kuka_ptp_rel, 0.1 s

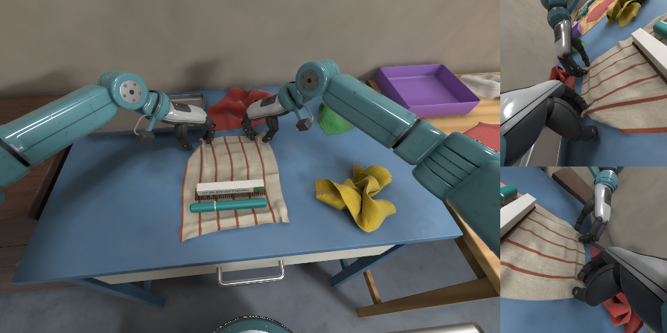R joints 69 24 -58 73 75 -62 -29, 606 -77 794, 0 2 -100, 43 90 2, 18, tips 16 32 123, 21 65 125, 4 66 124. L joints 78 29 -74 74 86 -54 -28, 603 88 795, 1 -2 -100, -42 91 -2, 36, tips 15 -21 125, 21 -73 125, 4 -72 125. Torso joints 217. Base. Head -6 54. Camera 178 -7 1261, 58 -6 -81, -10 -99 0

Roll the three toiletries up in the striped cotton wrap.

R: GRIP(21.8)
L: GRIP(37.3)
L: SET_thumb({thumb_x -0.8, thumb_y -1.0, thumb_z -0.4})
